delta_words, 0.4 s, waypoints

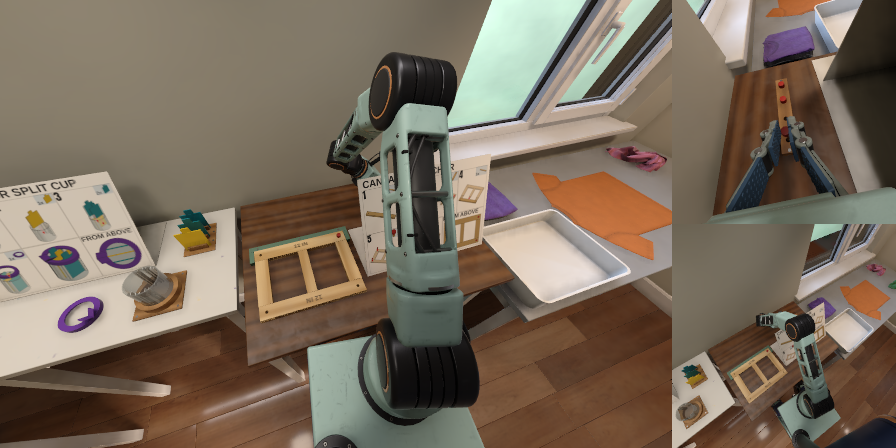R 201 565 641, 68 68 27, 37 0 -93, 14. Base. Camera 643, 0 77 64, 100 0 0

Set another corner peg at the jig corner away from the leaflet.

R left 135 up 2 near 67 ccw 22 tipright 1 close 14 B500500500
